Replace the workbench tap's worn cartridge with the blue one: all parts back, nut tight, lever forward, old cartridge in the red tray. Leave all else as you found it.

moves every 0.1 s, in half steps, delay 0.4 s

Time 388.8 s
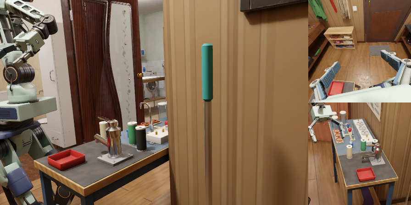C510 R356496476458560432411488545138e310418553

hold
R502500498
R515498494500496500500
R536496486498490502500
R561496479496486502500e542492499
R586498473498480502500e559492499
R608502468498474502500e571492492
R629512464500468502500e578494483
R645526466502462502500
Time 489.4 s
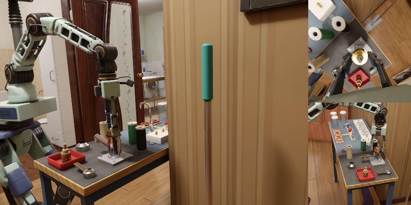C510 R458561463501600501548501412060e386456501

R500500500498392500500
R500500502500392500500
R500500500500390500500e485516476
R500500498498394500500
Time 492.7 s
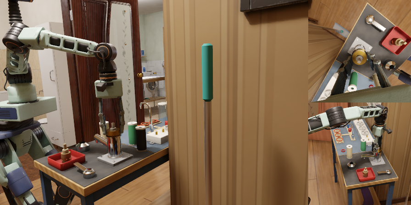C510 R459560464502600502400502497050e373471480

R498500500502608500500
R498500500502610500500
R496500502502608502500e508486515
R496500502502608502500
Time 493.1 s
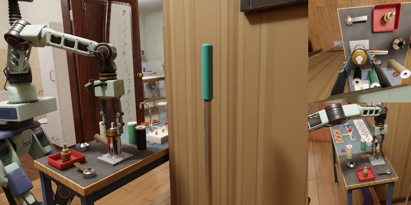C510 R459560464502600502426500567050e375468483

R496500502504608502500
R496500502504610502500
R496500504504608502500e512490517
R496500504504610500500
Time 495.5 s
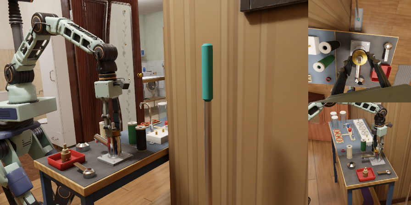C510 R459561463502600501464501407050e389455506

hold
R500500500500482500500
R500498500500448500500
R500500500500420500500
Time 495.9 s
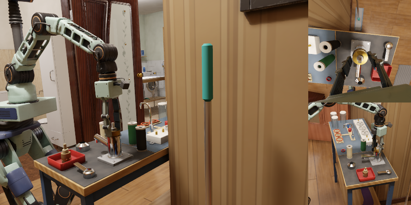C510 R459561464502600501465502406060e389455506

R500500498498402500500
R500500498498394500500
R500500500498392500500
R500500500498390500500
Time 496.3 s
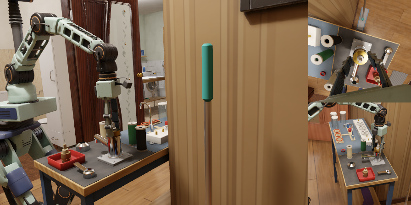C510 R459561464502600502499502400060e388456504

R500500500498390500500
R500500500500390500500e483510472
R500502500500390500500
R500500498498392500500
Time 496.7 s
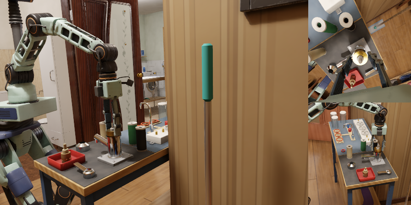C510 R459561464501600501573500431060e385456500

R500500500498390500500
R500500500500392500500e485512476
R500500498500392500500
R500500498498392500500
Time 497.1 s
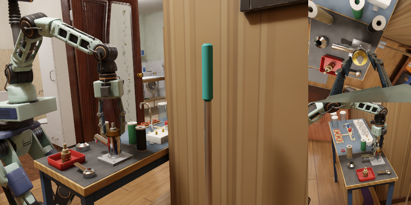C510 R459561464502600501600499498060e383458496

R500500502498392500500e486514478
R500500502498392500500
R500500498498390500500
R500502500500392500500
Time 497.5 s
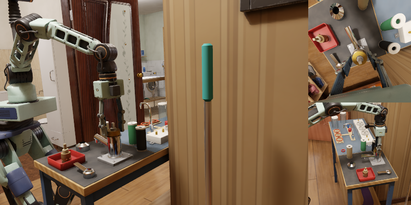C510 R459560463502600501561498579060e379461491

R500500500500392500500e490520479
R500500500498392500500
R500500500498390500500
R500500500498390500500e492518483
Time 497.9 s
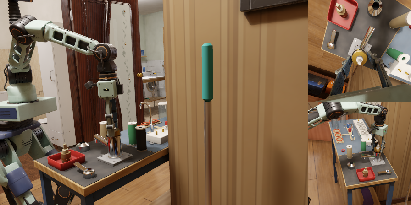C510 R459560464502600502482499598060e377464486

R500500500500392500500
R500500500500396500500
R500500500498412500500e493516487
R500500500498438500500
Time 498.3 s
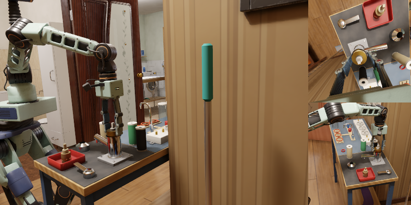C510 R459560464502600501416501553060e375468482

R500502500500470500500
hold
hold
R500500500500502500479
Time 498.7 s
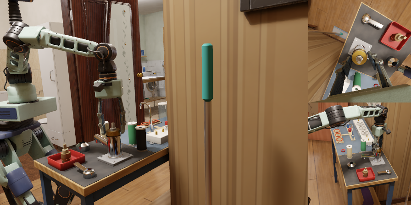C510 R459560464502600502400502490060e373471480

hold
hold
hold
hold
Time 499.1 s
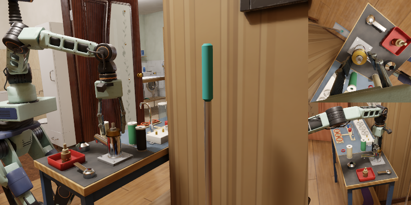C510 R459560464502600502401502487060e373472480

hold
hold
hold
R500500500500532500500
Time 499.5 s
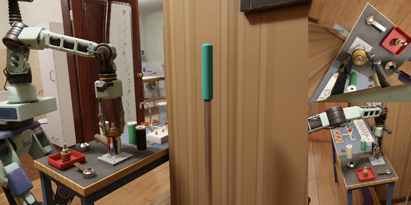C510 R459560464502600502401502487050e373471480

R500500500500568500500
R500500500500592500500
R500500500502602500500e507486511
R498500500502608500500
R498500500502608500500
R498500500502608502500e510486517
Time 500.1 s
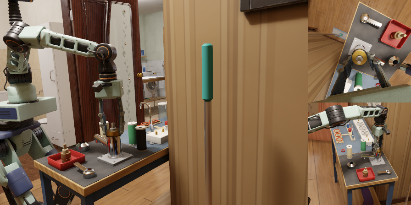C510 R459560464502600502401501513050e374470481

R498500500502610502500
R498500500502610502500
R498500500504610502500
R498500502504610502500e510492515
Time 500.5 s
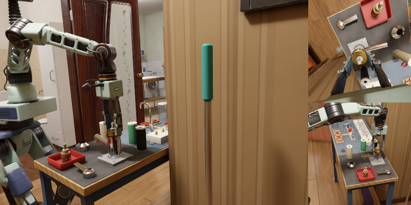C510 R459561464503600502449500586050e376465485

R498500502504608500500
R498498502504608500500
R498498502504608500500
R498498502502608500500
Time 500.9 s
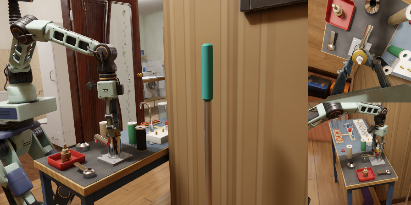C510 R459561463502600501520499598050e378462489

R498498502502610498500e508488517
R500498504502610498500
R500498504502610498500
R500498504502608498500
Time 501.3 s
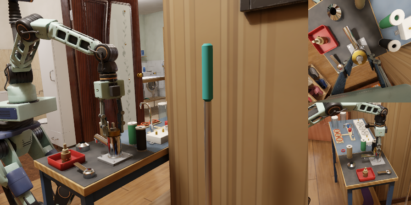C510 R459561463501600501591499542050e382459494

R500498502502608500500e510494517
R502498502502610500500
R502498502502608500500
R502498502502610500500
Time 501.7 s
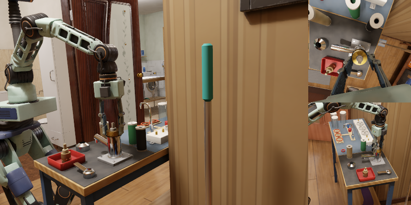C510 R459561463501600501592499461050e385457498

R502498502502606500500
R502498502504594500500
R502500502502580500500e511502511
R500500502502550502500
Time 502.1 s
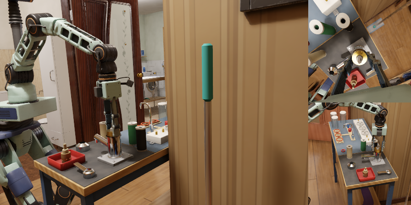C510 R459561463502600501533500406050e387456503

hold
R500500502502506500500
hold
R500500502502502500513
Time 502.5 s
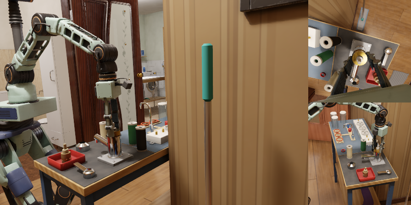C510 R459561463502600501474502403051e389456506

hold
hold
hold
R498496498500498500500
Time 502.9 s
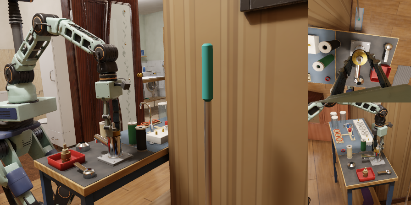C510 R459561463501600501467502406051e390456506

R498474500496478498500
R500448500494454497500
R500436502490428497500
R499442506488408497500
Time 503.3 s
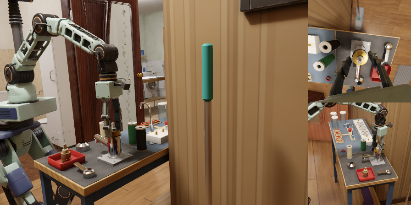C510 R459561463501600502466502406064e390456506

R496456516486402498500e463460506
R495468528484396502500e461460510
R494484540481398504500e464462514
R492494549481398504497
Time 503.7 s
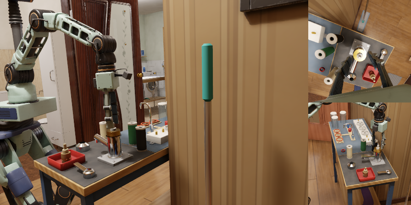C510 R459550464504600497508497400064e384448508

R492502555481400506497
R491508561479398510500
R491512561477402511500
R491514565476400513500e480478518
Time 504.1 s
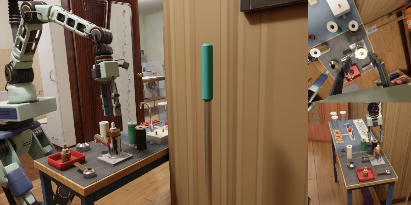C510 R458544471509599489575486436064e375439511

R489512565476402515500e482482516
R489514563474404517500e486484521
R491514565472402519500
R491514565471404521497
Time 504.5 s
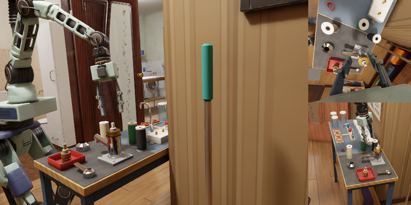C510 R455546484515597481599487511061e370433516

R491512563471406523500
R491514565469404525500
R490512567467406526500
R489512565467410526500e506498519
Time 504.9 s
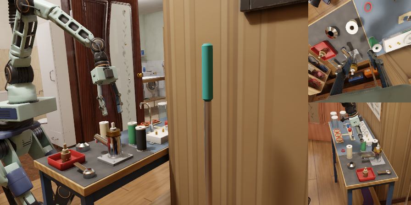C510 R453549499520595474564508576061e368430522

R489514565464408530500e510500515
R491516561464410530500e516504518
R493518562464412532500e522506519
R492520557462414534500e528510517
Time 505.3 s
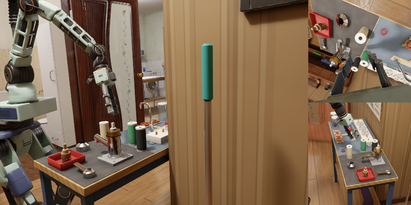C510 R451552511524592468504532595058e369429527

R492524549460414536500e534516516
R493532544457414539500
R496542532457414539500
R498552518457418539500
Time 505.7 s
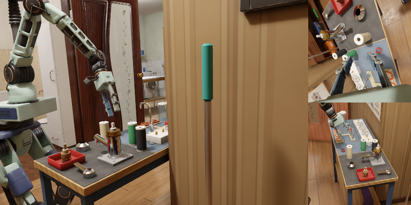C510 R448555525529588461436547560058e372429530

R499558508457420541500
R500554504462430538500
R500532500477460522500
R500512500493486507500
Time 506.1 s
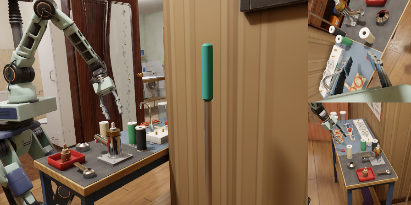C510 R447562535533583455406532492058e381434534

hold
hold
R500526496500500500489
R501552492500500500484e536540488
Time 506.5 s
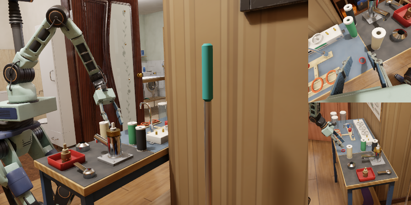C510 R447573536536579450419500442058e391442537

R501556492
R500544496
R500524500
hold
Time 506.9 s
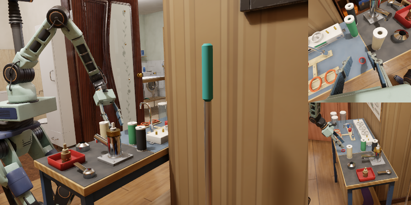C510 R447577535536579450419500441052e395446536

hold
R500500502500500500478
hold
hold
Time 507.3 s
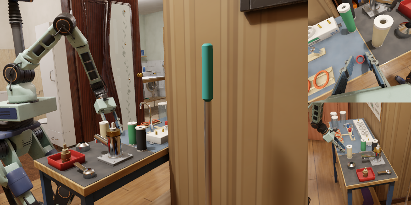C510 R447585534536579450419500442042e399451535

hold
hold
hold
hold
